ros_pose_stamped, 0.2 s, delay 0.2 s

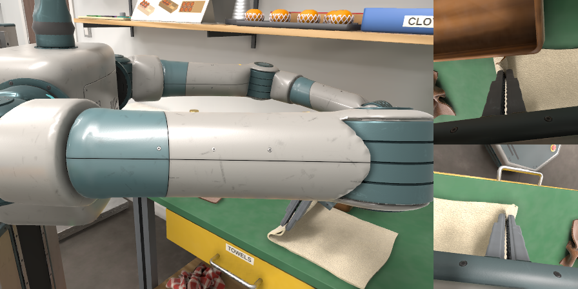R 522 86 61, -27 23 -94, -70 62 35, 4. L 660 236 70, -28 22 -93, 70 -62 -36, 4. Base. Camera 324 -604 529, 2 93 -36, 100 -1 3
right_pose: {position: {x: 0.5217, y: 0.0855, z: 0.0613}, orientation: {x: 0.403, y: -0.898, z: -0.160, w: 0.076}}
right_gripper: {position: 0.0045}
left_pose: {position: {x: 0.6599, y: 0.2357, z: 0.0700}, orientation: {x: -0.897, y: -0.402, z: 0.082, w: 0.162}}
left_gripper: {position: 0.0044}
base: {forward: 0.0000, left: 0.0000, turn_left: 0.000}

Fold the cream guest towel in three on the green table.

right_pose: {position: {x: 0.5385, y: 0.0711, z: 0.0475}, orientation: {x: 0.400, y: -0.890, z: -0.196, w: 0.094}}
right_gripper: {position: 0.0043}
left_pose: {position: {x: 0.6790, y: 0.2189, z: 0.0540}, orientation: {x: -0.890, y: -0.400, z: 0.097, w: 0.196}}
left_gripper: {position: 0.0041}
